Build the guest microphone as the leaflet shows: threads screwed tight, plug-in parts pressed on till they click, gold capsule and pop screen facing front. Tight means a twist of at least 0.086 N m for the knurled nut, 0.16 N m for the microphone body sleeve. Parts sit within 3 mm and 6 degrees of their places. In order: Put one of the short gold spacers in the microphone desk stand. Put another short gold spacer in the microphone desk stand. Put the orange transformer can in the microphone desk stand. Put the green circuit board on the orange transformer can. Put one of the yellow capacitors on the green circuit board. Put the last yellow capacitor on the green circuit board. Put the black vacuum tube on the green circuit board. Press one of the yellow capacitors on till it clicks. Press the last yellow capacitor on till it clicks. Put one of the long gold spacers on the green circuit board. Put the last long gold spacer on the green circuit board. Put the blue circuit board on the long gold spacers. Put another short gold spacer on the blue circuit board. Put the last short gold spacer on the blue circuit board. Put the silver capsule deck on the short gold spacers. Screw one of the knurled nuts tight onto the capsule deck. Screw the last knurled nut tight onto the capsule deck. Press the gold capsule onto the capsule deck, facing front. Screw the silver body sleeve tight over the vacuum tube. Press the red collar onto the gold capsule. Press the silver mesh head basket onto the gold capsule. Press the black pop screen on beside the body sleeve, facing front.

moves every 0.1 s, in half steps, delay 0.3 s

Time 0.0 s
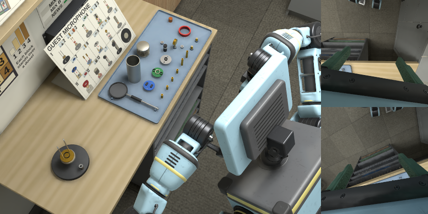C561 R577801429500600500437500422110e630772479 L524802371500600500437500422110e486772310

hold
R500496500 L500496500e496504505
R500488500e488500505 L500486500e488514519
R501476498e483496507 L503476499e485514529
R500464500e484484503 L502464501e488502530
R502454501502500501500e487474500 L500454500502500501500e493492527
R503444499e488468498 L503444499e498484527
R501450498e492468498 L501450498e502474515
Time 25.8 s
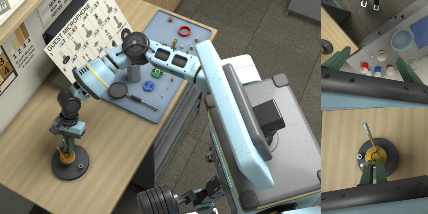C561 R411845393489586451403500524008e477772462 L496757305500600500526500403110e527738245

R500500500500500500510
R500500500500500500509
hold
hold
hold
hold
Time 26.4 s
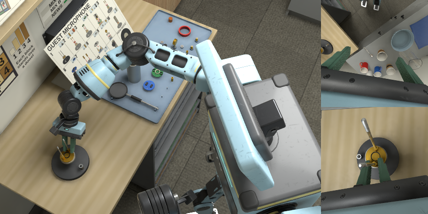C561 R411845393488586451403500524017e477772462 L497757305500600500526500403110e527738245

R502476513
R508450528
R511430539
R515426545500502500500e529462543
R524430556500510500500
R535440570498518499500
R548462588498524499500
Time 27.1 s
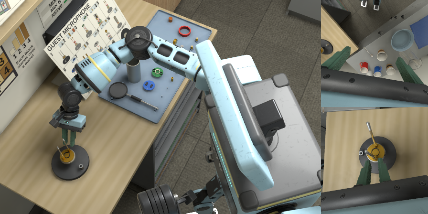C561 R412834400488586451403500524017e482766470 L497757305500600500526500403110e527738245

R557478604497530501500
R562490610497532501500
R562496610497532501500
R560500609498532499500
R562502610498532499500
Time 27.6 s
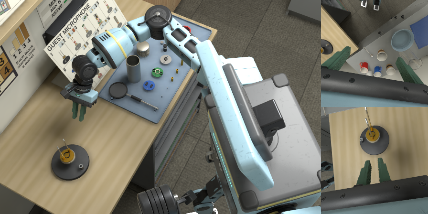C561 R424822423477586454410499544017e505764492 L497757305500600500526500403110e527738245

R561506612497532501500
R561508612497532501518e615530528
R563510612497532501500e610534516
R561510612497532501500e609534507
R563512614499532502500e603528499
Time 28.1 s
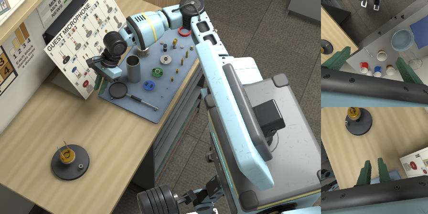C561 R440822454462584461428499569017e536771504 L497757305500600500526500403110e527738245

R563512614500532500500e597524493
R563512614500534500500
R561512613499534502500
R563514612499534502500
R563516612499534502500e563516480
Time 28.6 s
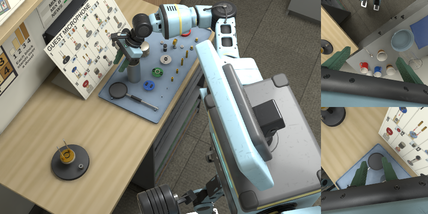C561 R456825485451583473452500588035e563778504 L497757305500600500526500403110e527738244

R563516614499532502500e552518481
R561518612499532502500e543514482
R561518612499534502500e536512484
R563522614501534503500
R561522612501532503500
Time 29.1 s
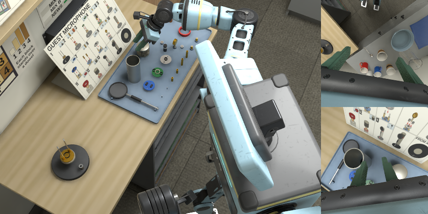C561 R472828516443582489482500598035e579782499 L497757305500600500526500403110e527738245

R563524612501532503500
R563526612501534503500
R563530614501534503500
R559536611501532503500e480524502
R557542606502532501500e471526506
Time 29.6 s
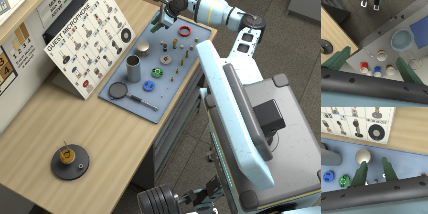C561 R489834547441580507513500599035e584784497 L497757305500600500526500403110e527738245

R549550591502528501500
R541554576502522501500
R525550548502514501500
R511542524502508501500
R501524509
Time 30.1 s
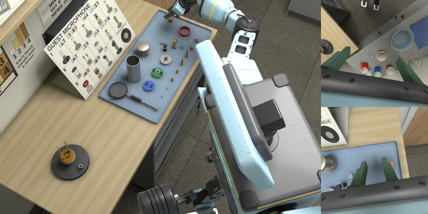C561 R504845575443579524540500592035e575791498 L497757305500600500526500403110e527738245

hold
hold
hold
R497522503500500500495
R494544505
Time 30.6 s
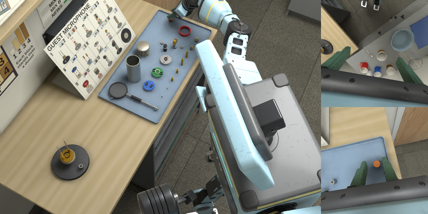C561 R506852581444578528544500590035e572794498 L497757305500600500526500403110e527738245

R494546505498500499500
R497532501
R498516499
hold
R500500500
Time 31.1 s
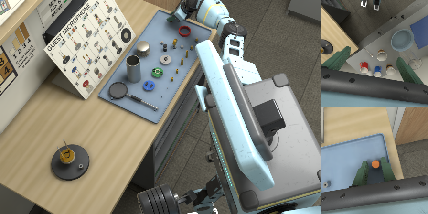C561 R506860582445579527545500590030e566798498 L496757305500600500526500403110e527738245

R502500501500500500470
hold
hold
R500500500
hold
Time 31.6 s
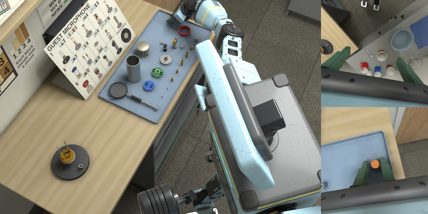C561 R506861582445579527545500590019e565799498 L497757305500600500526500403110e527738245

hold
R500488500
R499472497
R486442483500496500500
R472418462500490500500
R453418437500482500500
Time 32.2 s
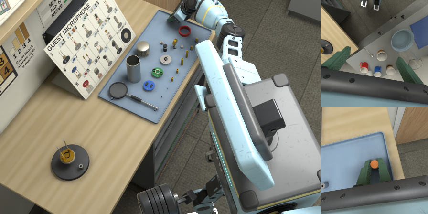C561 R506859582445579527545500590018e567797498 L497757305500600500526500403110e527738245

R439432416500478500500
R429446406500474500500
R424456401499472502500
R421464398499472502500
R422468396500472500500
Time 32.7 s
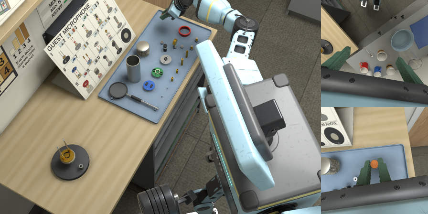C561 R493840563442579518529499596018e579787498 L497757305500600500526500403110e527738245

R422470394498472499500
R422474394497470501500
R422476394499470502500e469494511
R425476392500472500500e460496513
R427476391500472500500e456492513
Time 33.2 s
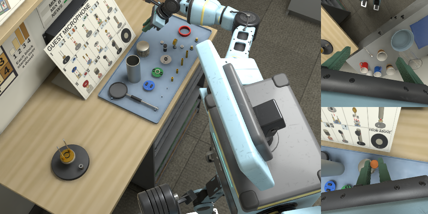C561 R472832534439579502503500600018e576782500 L497757305500600500526500403110e527738245

R430476390500472500500e452488514
R432476389500472500500e445486514
R435476387499472502500e439486512
R437478386497472501500e432484510
R439478387498472499500e424480508
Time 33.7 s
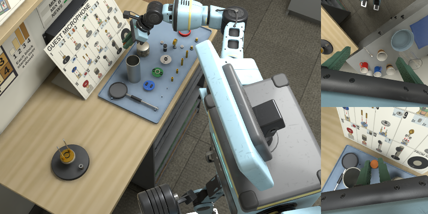C561 R453825504440579486477500597018e564780503 L497757305500600500526500403110e527738245

R440476385500472500500e421478504
R442474383500472500500e420478500
R447476383500472500500
R447476383499472502500
R447474381499474502500
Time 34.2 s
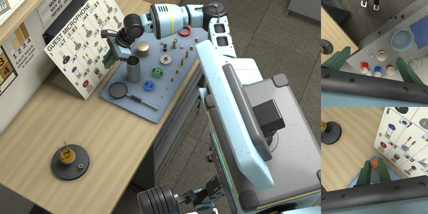C561 R438819472446579471452500588018e543774505 L497757305500600500526500403110e527738245

R453478382500474500500
R454476381500472500500e405464468
R454478379500472500500e408462460
R454478379499474502500e407462450
R456486379500474500500
